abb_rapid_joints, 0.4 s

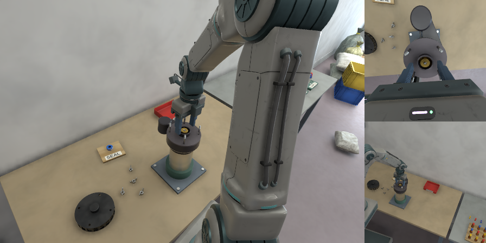R joints 46 17 10 120 -4 43 -29, 386 -248 1030, 0 0 -100, -9 -100 0, 60. Torso joints 578. Base. Camera 65 210 1529, 45 -61 -65, -75 -66 10
MoveAbsJ [46.0,16.6,9.9,120.5,-3.9,43.4,-28.8], vmax, fine, tool0;
g_MoveTo 60.2;
Set_torso [578.4];
Set_base [0.0,0.0,0.0];

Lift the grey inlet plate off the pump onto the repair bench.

MoveAbsJ [45.5,18.6,9.5,121.5,-4.5,40.3,-28.1], vmax, fine, tool0;
